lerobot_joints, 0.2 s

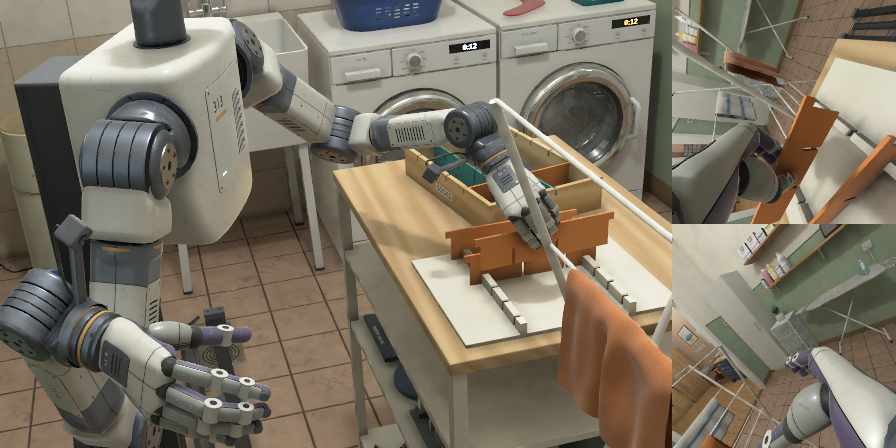R joints -5 16 88 137 72 -87 54, 291 -527 349, 89 36 -27, 38 -92 4, 96, tips 15 -12 123, 21 106 124, 4 106 125, -13 107 122, -28 104 102. L joints 27 42 -30 107 54 -61 -50, 575 207 107, 48 16 -86, -28 96 2, 0, tips 16 -40 124, 22 -55 125, 4 -53 125, -13 -50 122, -28 -51 109. Torso joints 791. Base. Camera 536 -1231 851, -19 88 -44, 98 17 -8
{"right_j1.pos": -5.2, "right_j2.pos": 15.9, "right_j3.pos": 88.3, "right_j4.pos": 136.7, "right_j5.pos": 72.1, "right_j6.pos": -87.2, "right_j7.pos": 54.0, "right_grip.pos": 100, "right_thumb_x.pos": 14.9, "right_thumb_y.pos": -12.0, "right_thumb_z.pos": 123.1, "right_index_x.pos": 21.1, "right_index_y.pos": 105.6, "right_index_z.pos": 124.2, "right_middle_x.pos": 3.9, "right_middle_y.pos": 106.3, "right_middle_z.pos": 125.3, "right_ring_x.pos": -12.5, "right_ring_y.pos": 106.7, "right_ring_z.pos": 121.6, "right_little_x.pos": -28.1, "right_little_y.pos": 104.4, "right_little_z.pos": 102.2, "left_j1.pos": 26.7, "left_j2.pos": 41.9, "left_j3.pos": -29.8, "left_j4.pos": 106.9, "left_j5.pos": 54.2, "left_j6.pos": -61.3, "left_j7.pos": -49.9, "left_grip.pos": 0, "left_thumb_x.pos": 16.0, "left_thumb_y.pos": -39.6, "left_thumb_z.pos": 123.9, "left_index_x.pos": 21.5, "left_index_y.pos": -55.0, "left_index_z.pos": 125.2, "left_middle_x.pos": 4.1, "left_middle_y.pos": -52.9, "left_middle_z.pos": 125.0, "left_ring_x.pos": -12.9, "left_ring_y.pos": -50.3, "left_ring_z.pos": 121.6, "left_little_x.pos": -27.9, "left_little_y.pos": -50.9, "left_little_z.pos": 109.2, "t1.pos": 790.7, "forward.pos": 0.0, "left.pos": 0.0, "turn_left.pos": 0.0}

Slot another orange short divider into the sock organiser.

{"right_j1.pos": -5.2, "right_j2.pos": 15.9, "right_j3.pos": 88.3, "right_j4.pos": 136.7, "right_j5.pos": 72.1, "right_j6.pos": -87.2, "right_j7.pos": 54.0, "right_grip.pos": 100, "right_thumb_x.pos": 14.9, "right_thumb_y.pos": -12.0, "right_thumb_z.pos": 123.1, "right_index_x.pos": 21.1, "right_index_y.pos": 105.6, "right_index_z.pos": 124.3, "right_middle_x.pos": 3.9, "right_middle_y.pos": 106.3, "right_middle_z.pos": 125.3, "right_ring_x.pos": -12.6, "right_ring_y.pos": 106.7, "right_ring_z.pos": 121.6, "right_little_x.pos": -28.1, "right_little_y.pos": 104.3, "right_little_z.pos": 102.2, "left_j1.pos": 28.1, "left_j2.pos": 42.3, "left_j3.pos": -29.4, "left_j4.pos": 108.1, "left_j5.pos": 55.1, "left_j6.pos": -63.3, "left_j7.pos": -48.9, "left_grip.pos": 0, "left_thumb_x.pos": 16.5, "left_thumb_y.pos": -51.8, "left_thumb_z.pos": 119.6, "left_index_x.pos": 20.9, "left_index_y.pos": -48.7, "left_index_z.pos": 122.9, "left_middle_x.pos": 4.3, "left_middle_y.pos": -50.3, "left_middle_z.pos": 123.9, "left_ring_x.pos": -11.9, "left_ring_y.pos": -47.8, "left_ring_z.pos": 120.4, "left_little_x.pos": -27.8, "left_little_y.pos": -50.9, "left_little_z.pos": 109.2, "t1.pos": 790.6, "forward.pos": 0.0, "left.pos": 0.1, "turn_left.pos": 0.0}
